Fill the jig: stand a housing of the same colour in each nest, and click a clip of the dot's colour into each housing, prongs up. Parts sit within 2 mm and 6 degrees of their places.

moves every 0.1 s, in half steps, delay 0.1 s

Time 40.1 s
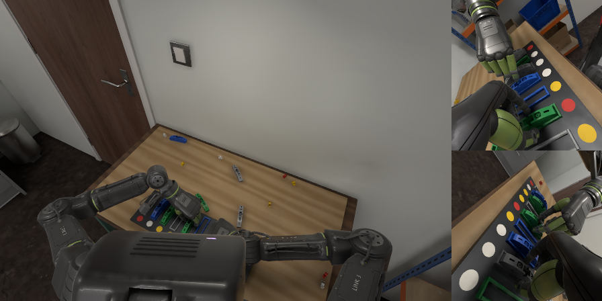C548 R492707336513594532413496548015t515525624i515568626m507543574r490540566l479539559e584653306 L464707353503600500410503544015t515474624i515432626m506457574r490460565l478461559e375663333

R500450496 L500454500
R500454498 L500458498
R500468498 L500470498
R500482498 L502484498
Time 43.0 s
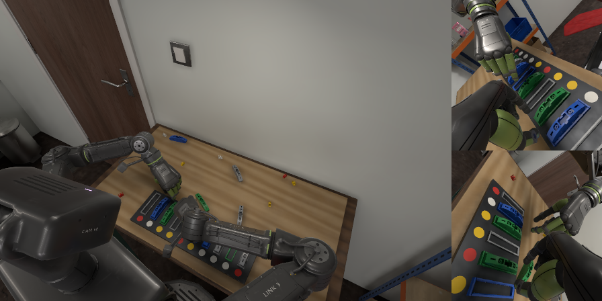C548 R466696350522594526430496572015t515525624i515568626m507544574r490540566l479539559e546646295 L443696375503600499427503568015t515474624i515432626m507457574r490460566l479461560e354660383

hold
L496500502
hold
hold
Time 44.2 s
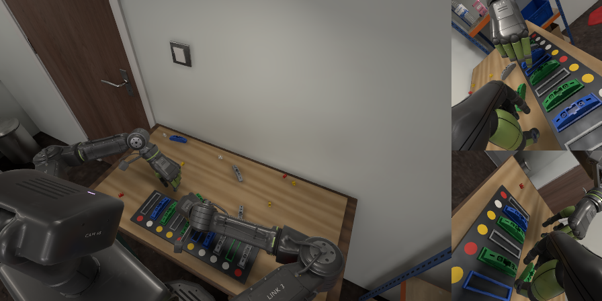C548 R466696352517595525419499559015t515525624i515568626m507544574r490540566l479539559e547641295 L443696385503600499412503548015t515474624i515432626m507457574r490460566l479461560e350658381

R504498515494476501500 L496498556502464500500
R504498515494476501500 L498498556500464500500
R506498517496476502500 L498496556500464500500
R506498517496476502500 L496496556502464500500
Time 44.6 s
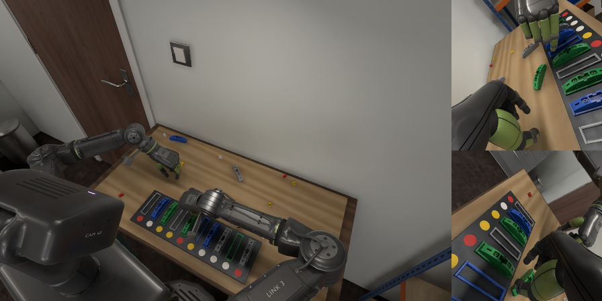C548 R467696356512597523410501543015t515525624i515568626m507544574r490540566l479539559e547635296 L442696398504600500402504522015t515474624i515432626m507457574r490460566l479461560e347655380

R504498515494476499500 L496496556502462498500
R504498515494474499500 L496498556502464498500
R504498515494474501500 L496498556502464500500
R506498515494476501500 L498498556502464500500
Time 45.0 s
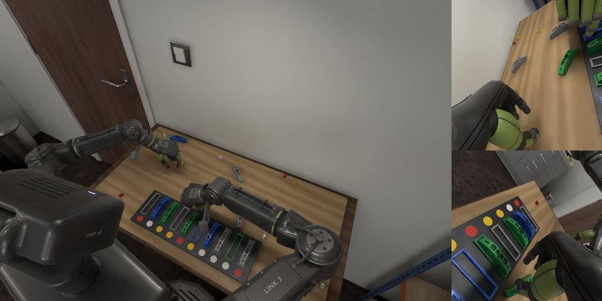C548 R468696360507598520403502525015t515525624i515568626m507544574r490540566l479539559e545633298 L441696411504600502400504494015t515474624i515432626m507457574r490460566l479461560e346654380

R506500515494476501500 L498498556500464500500
R504500515494476501500 L496496556500464500500
R504500515494476499500 L496496554502464498500
R504498515494474499500 L496498556502464498500
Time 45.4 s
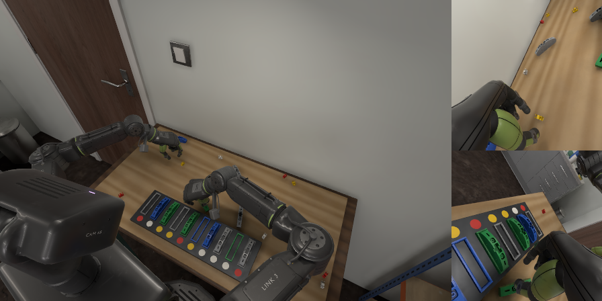C548 R469697364502599516400501507015t515525624i515568626m507544574r490540566l479539559e543638302 L440696424504600502406504467015t515474624i515432626m507457574r490460566l479461560e348655381

R505498513494474501500 L496498556502464500500
R504498515494476501500 L498496556502464500500
R506500515494476499500 L498496556502462500500
R506500515494476499500e468500533 L496496556500462500500
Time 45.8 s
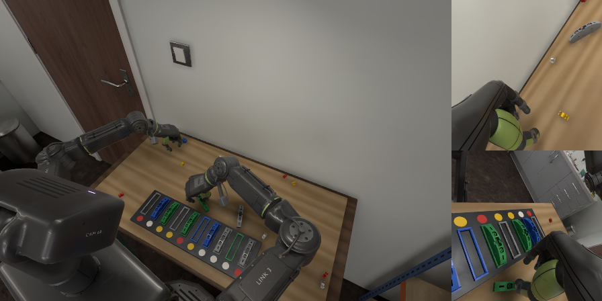C548 R470696368499599511401500487015t515525624i515568626m507544574r490540566l479539559e538641307 L439696438503600504419505442015t515474624i515432626m507457574r490460566l479461560e352657383

R504500515494476499500 L496498556500464500500
R504498515494476499500 L496496556502464500500
R504498515492476501500 L498496556502464500500
R504498515494476501500 L496496556502464500500
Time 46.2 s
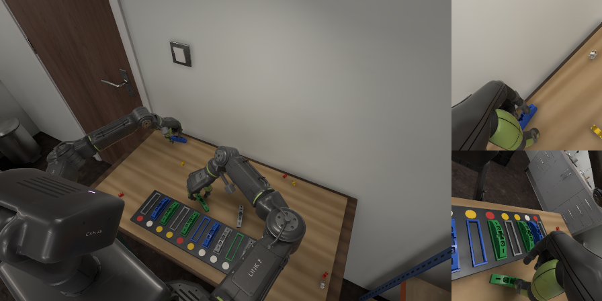C548 R471697371497600505405499469015t515525624i515568626m507544574r490540566l479539559e531642313 L438696451503600504438505421015t515474624i515432626m507457574r490460566l479461560e358659385

R502500514494476501500 L496498552502464500500
R503502512494476499500 L497498546502464498500e537500514
R503510508494478499500 L498508536502470500500
R502520504496484500500 L497518526502476500500
